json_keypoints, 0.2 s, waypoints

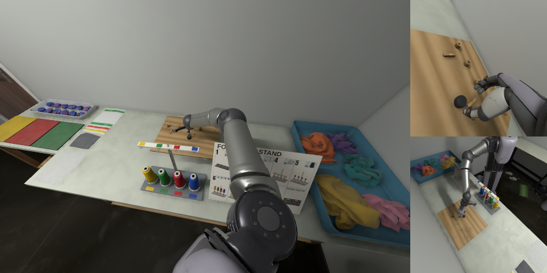R 605 -413 70, 0 0 -100, 82 -57 0, 41, tips 13 13 105, 20 66 106, 5 66 105, -9 34 55. Base. Head -45 49. Camera 106 -58 714, 46 -47 -75, -71 -70 0
{"arm": {"points": [605.7, -412.9, 190.4, 580.5, -396.0, 70.4, 630.3, -430.8, 70.5], "thumb": [12.9, 12.8, 104.7], "index": [19.9, 66.1, 105.5], "middle": [5.3, 66.2, 105.1], "ring": [-8.6, 33.9, 55.0]}, "base": [0.0, 0.0, 0.000], "head": [-0.791, 0.849]}

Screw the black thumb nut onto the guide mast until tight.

{"arm": {"points": [606.6, -413.8, 179.3, 581.9, -396.0, 59.3, 632.0, -431.0, 59.3], "thumb": [13.0, 12.6, 104.7], "index": [19.9, 66.5, 105.5], "middle": [5.3, 66.1, 105.8], "ring": [-8.6, 33.9, 55.1]}, "base": [-0.1, 0.2, 0.000]}
